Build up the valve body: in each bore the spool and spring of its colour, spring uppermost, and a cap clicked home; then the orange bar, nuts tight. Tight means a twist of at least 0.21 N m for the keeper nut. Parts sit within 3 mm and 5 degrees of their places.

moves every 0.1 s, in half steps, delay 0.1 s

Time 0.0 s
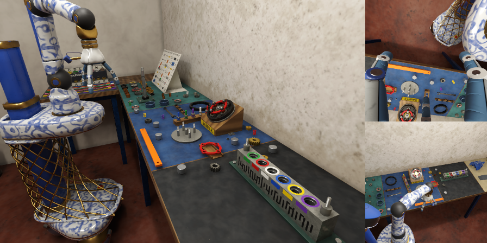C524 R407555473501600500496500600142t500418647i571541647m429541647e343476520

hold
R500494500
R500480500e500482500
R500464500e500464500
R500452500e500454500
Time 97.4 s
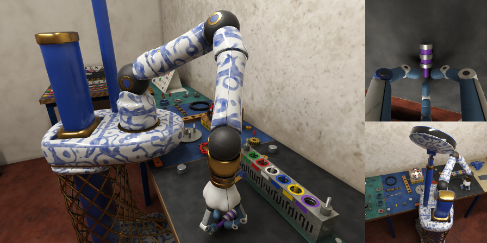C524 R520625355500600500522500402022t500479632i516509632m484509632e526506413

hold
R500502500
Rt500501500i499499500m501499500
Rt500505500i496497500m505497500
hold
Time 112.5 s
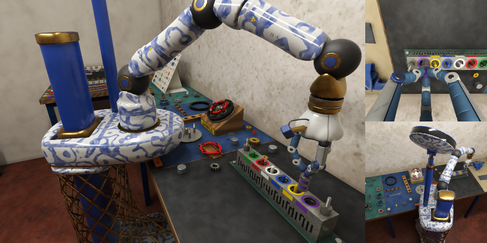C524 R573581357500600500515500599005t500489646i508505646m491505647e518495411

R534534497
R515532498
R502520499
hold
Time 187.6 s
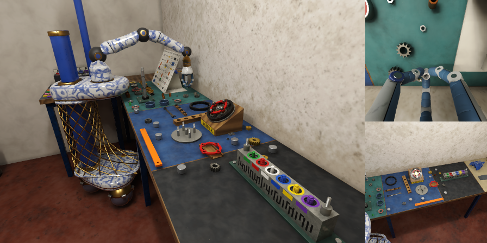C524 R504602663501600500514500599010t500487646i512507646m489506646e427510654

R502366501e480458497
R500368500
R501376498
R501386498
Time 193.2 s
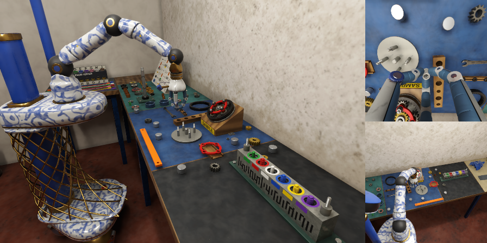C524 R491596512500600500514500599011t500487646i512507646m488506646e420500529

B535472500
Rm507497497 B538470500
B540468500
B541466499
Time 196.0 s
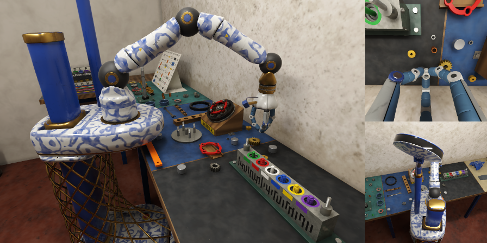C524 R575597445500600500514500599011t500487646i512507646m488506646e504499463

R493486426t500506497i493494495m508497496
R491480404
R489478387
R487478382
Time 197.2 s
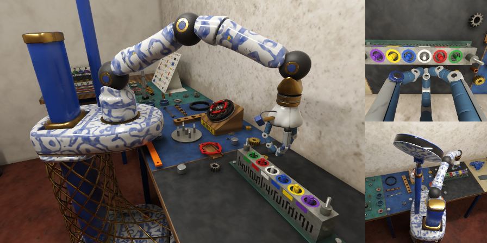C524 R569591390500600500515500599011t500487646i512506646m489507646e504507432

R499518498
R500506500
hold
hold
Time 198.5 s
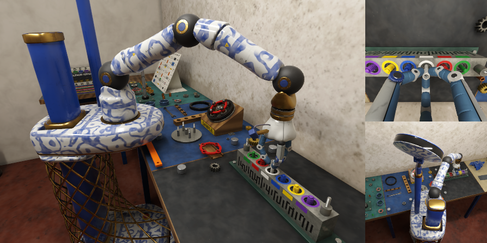C524 R565598389500600500515500599011t500487646i512507646m488506646e503506432

Rm507497497
hold
R500502500
R500510500
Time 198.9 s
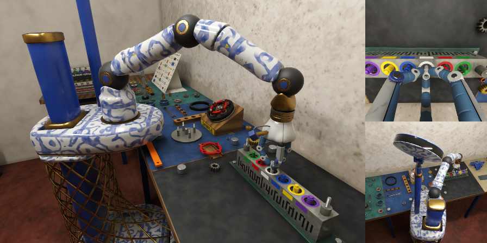C524 R565598389500600500515500599011t500487646i512507646m488506646e503506432

R500518500
R500518500
R500514500t500505498i494496497m506497497
Rt500502499i498499499m502499499
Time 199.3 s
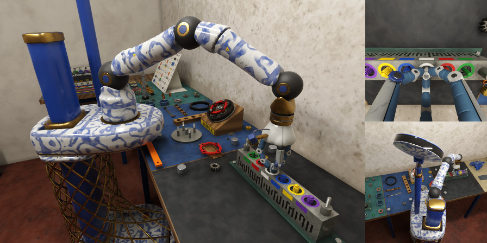C524 R565602389500600500515500599011t500487646i512507646m488506646e504508432

R500502500t500499500i501500500m499500500
Rt500498500i501501500m499501500
Rt500498500i502501500m498501500
Rt500497500m498501500
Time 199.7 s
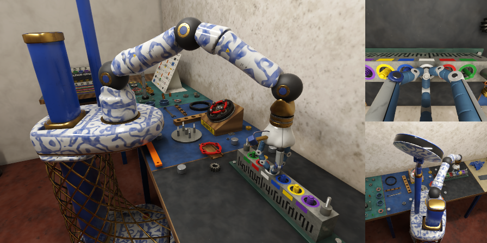C524 R565602389500600500515500599014t500485646i514508646m487507646e504508432

Ri502501500m498501500
Ri501500500
hold
hold
R497476503t500499500i501501500m498501500
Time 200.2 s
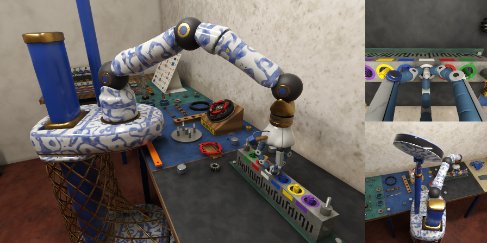C524 R565602389500600500515500599018t500483646i515508646m485508646e504508432

R496454507t500498500m497502500
R490444522t500496500i503502500m496503500
R483452533t500496500i503502500
R483466533
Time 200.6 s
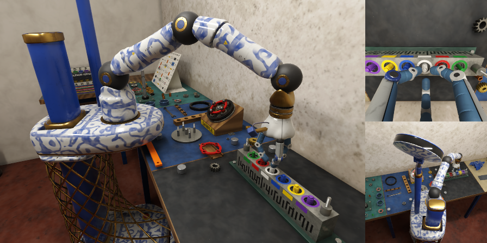C524 R563594392500600500515500599024t500480646i517509646m482510646e501500435

R483482531500502500500i502501500e490472528
R478486544
R467480568
R449474602499502502500
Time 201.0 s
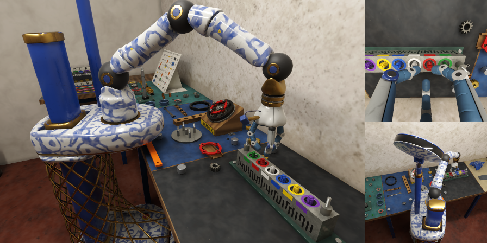C524 R559589400501600500516500599028t500478646i519511646m481511646e497491443

R436476628499504502500
R426480648499504502500
R421484655501504502500
R419486658501504502500e422444572
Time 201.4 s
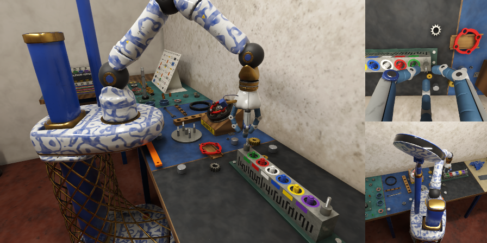C524 R546585427501600499519501598028t500478646i519511646m481511646e482476458

R419488658501504502500
R419490658499504502500
R418490656499504502500
R414488655501504502500
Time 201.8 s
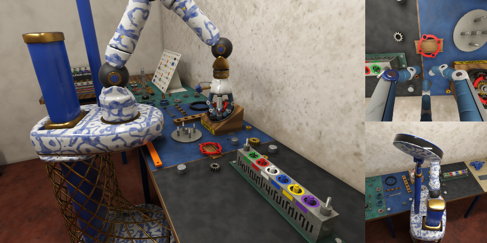C524 R529583460501600499522501598028t500478646i519511646m481511646e466467470

R409488651501504502500
R400488645501504502500
R396488644502504501500
R395488643502504501500
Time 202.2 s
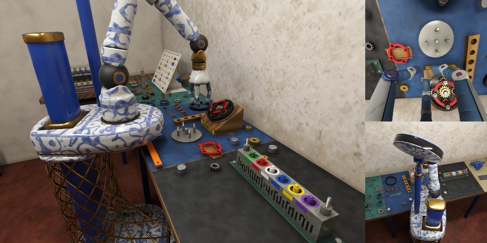C524 R509581491501600499525501597028t500478646i519511646m481511646e451463473

R393490643502504501500
R393490643501504502500
R393490641501504502500
R389490640501504502500
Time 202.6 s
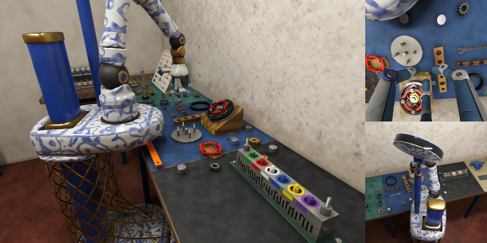C524 R488579520501600499527501596028t500478646i519511646m481511646e445463478

R392492630502504501500e476512551
R428494582
R472496534
hold
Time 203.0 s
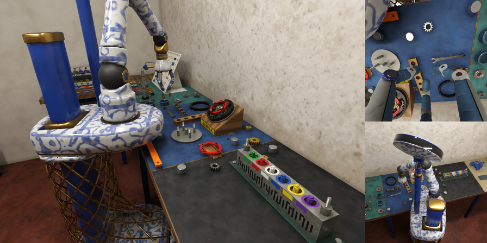C524 R470577541501600499529501596028t500478646i519511646m481511646e441464485

R501500502501500502500
hold
R500500500
R492498506
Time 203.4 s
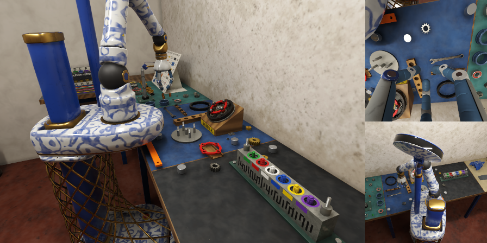C524 R470577541500600500529500596028t500478646i519511646m481511646e441464485

R451496549500502500500
R403492596500504500500
R376492620500504500500
R371492622502504501500
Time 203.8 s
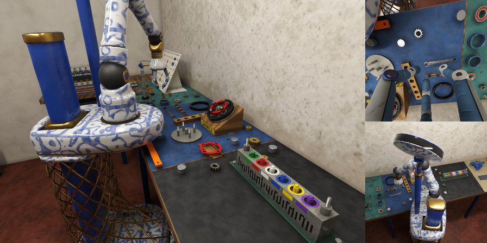C524 R457576554500600499531501595028t500478646i519511646m481511646e438467494

R370492620502504501500
R372492620502504501500e450548578
R374492619502504501500
R378492614502504501500
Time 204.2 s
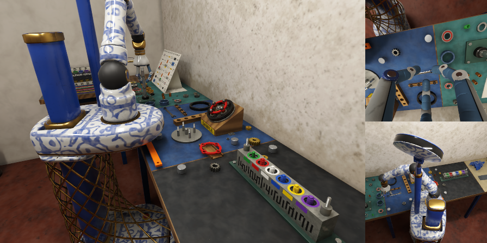C524 R434574576501600499534501594028t500478646i519511646m481511646e431474506

R392494601
R408494585502502501500
R428496567
R446498552502502501500
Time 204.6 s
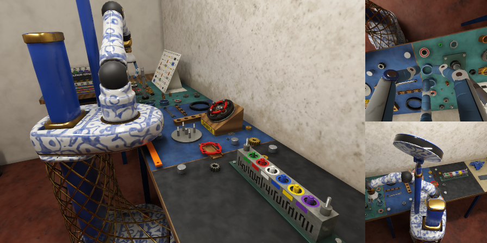C524 R409572599501600499536501593028t500478646i519511646m481511646e419492524

R466504534
R477512523
R486540515501502502500
R491574510
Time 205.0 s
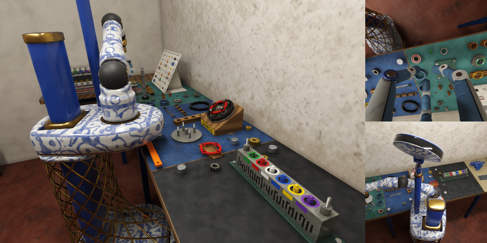C524 R402573606501600499536500593028t500478646i519511646m481511646e417499528

R496608507502502501500
R498624501502504501500
R499616498
R501596498
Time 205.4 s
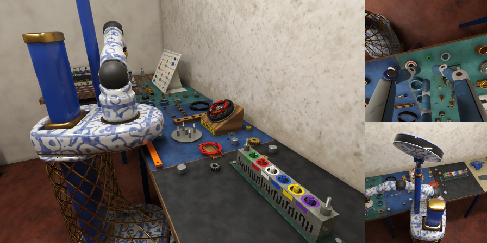C524 R400597607500600499539501592028t500478646i519511646m481511646e415510533

R502568499
R502544499502502501500
R500522500
hold
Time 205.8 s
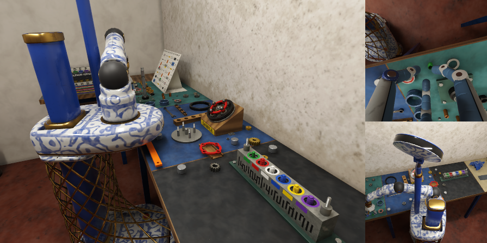C524 R401610607500600500540500592028t500478646i519511646m481511646e415515535

hold
R501498498
hold
hold
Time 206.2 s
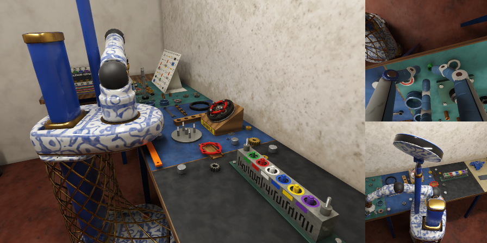C524 R400610607500600500540500592028t500478646i519511646m481511646e415514535

hold
R506512508
R510528515
R510540515
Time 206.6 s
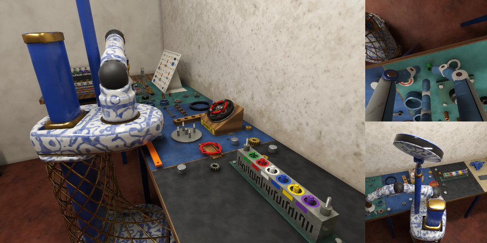C524 R401612608500600500540500592028t500478646i519511646m481511646e415515536

R508540510t500502500i498499500m502499500
R505534505i498499499m502498499
R501524502t500505498i494497497m507496497
R500514500t500499500i500501500m500499500
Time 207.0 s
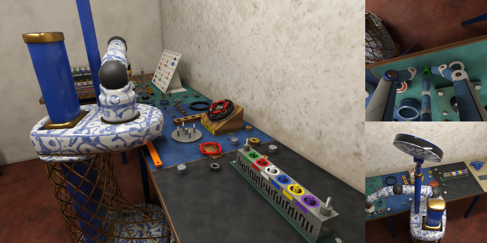C524 R403620611500600500540500592023t500480646i517510645m483509645e416524538

Rt500502499i497499499m503498499
Rt500499501i502501502m498501502
Ri500500501m501500500
Rt500503499i496498499m504498498
Rt500503501i498499501m503499501
Rt500503501i498498501
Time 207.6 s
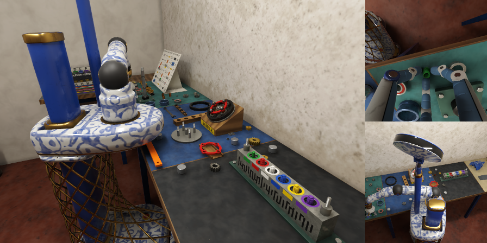C524 R403621611500600500540500592018t500482645i515509645m486508645e416524538

Rt500502501i498499501m501500502
Rt500501500i499499500m501499500
Rt500505498i494497497m506496497
Rt500501500i499499500m501499500
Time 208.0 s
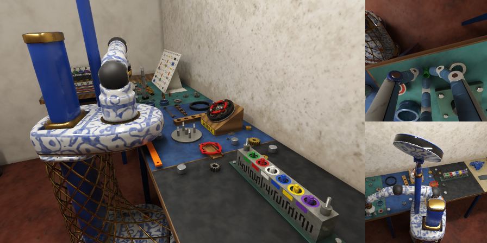C524 R403621611500600500540500592015t500484646i513508646m487507647e416524538

Rt500504499i495497498m505497498
Rt500506497i492495496m508495496
Rt500507497i491495495m509495495
hold
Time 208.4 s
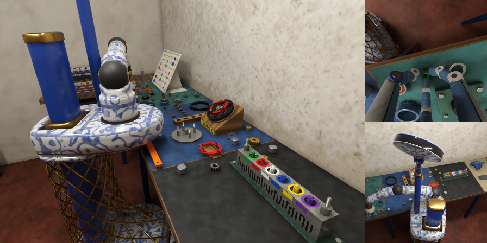C524 R403621611500600500540500592011t500486646i512507646m489506646e416524538

Rt500506497
hold
Ri493495496
R500496500
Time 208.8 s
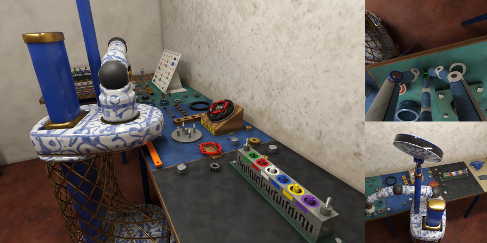C524 R403621611500600500540500592011t500486646i511507646m489506646e416524538

R500476500
R500448500
R500408500i493496496m507496496
R500376500t500505498i493496497
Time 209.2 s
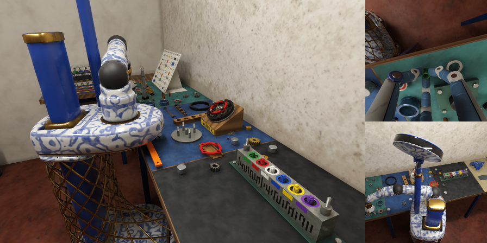C524 R403614611500600500540500592011t500486646i512507646m489506646e416518536

R499358502
R499356502i494496497
R502372501
R505396497
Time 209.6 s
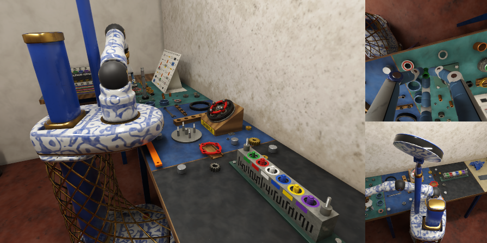C524 R402585611500600501540499592011t500486646i512507646m489506646e417506532

R511430491498498499500
R517460482m506497497
R524482473
R532494465e508452471
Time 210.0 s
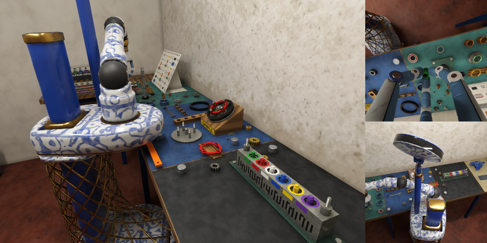C524 R405572608500600500539500592011t500486646i512507646m489506646e419499528

R555500442500498500500
R578502420500496500500
R603504395500496500500
R616506380498496499500
